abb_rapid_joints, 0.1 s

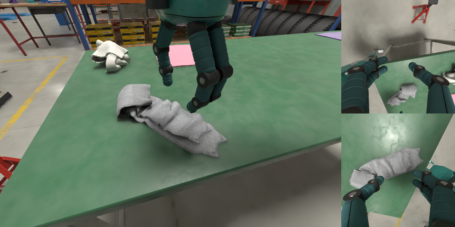R joints 94 41 -80 112 89 -82 -122, 372 -31 923, 0 0 -100, -85 -53 0, 61, tips 0 -40 146, 12 38 146, -12 39 146. L joints 109 94 -100 120 -76 77 42, 379 341 1001, 0 0 -100, 100 -3 0, 45, tips 0 32 145, 12 -30 146, -12 -31 146. Torso joints 478. Base. Head -3 43. Camera 191 -4 1036, 73 -4 -68, -5 -100 0
T_ROB_R: MoveAbsJ [94.4,40.8,-79.8,111.7,89.0,-82.5,-121.8], vmax, fine, tool0;
T_ROB_R: g_MoveTo 61.4;
T_ROB_R: Set_thumb [0.0,-39.8,145.5];
T_ROB_R: Set_index [11.5,38.3,146.2];
T_ROB_R: Set_middle [-11.5,39.2,146.1];
T_ROB_L: MoveAbsJ [109.4,94.3,-100.3,119.6,-76.0,76.7,42.0], vmax, fine, tool0;
T_ROB_L: g_MoveTo 45.3;
T_ROB_L: Set_thumb [0.0,31.8,145.4];
T_ROB_L: Set_index [11.5,-30.4,146.3];
T_ROB_L: Set_middle [-11.5,-30.9,146.3];
Set_torso [477.6];
Set_base [0.0,0.0,0.0];
Set_head [-2.9,43.0];

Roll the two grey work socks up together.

T_ROB_R: MoveAbsJ [93.7,41.5,-80.1,113.0,88.3,-82.1,-127.5], vmax, fine, tool0;
T_ROB_R: g_MoveTo 61.5;
T_ROB_R: Set_thumb [0.0,-40.1,145.3];
T_ROB_R: Set_index [11.5,37.8,146.4];
T_ROB_R: Set_middle [-11.5,39.5,146.1];
T_ROB_L: g_MoveTo 45.4;
T_ROB_L: Set_thumb [0.0,32.3,145.4];
T_ROB_L: Set_index [11.5,-30.4,146.2];
T_ROB_L: Set_middle [-11.5,-30.9,146.4];
Set_base [0.0,-0.1,0.0];
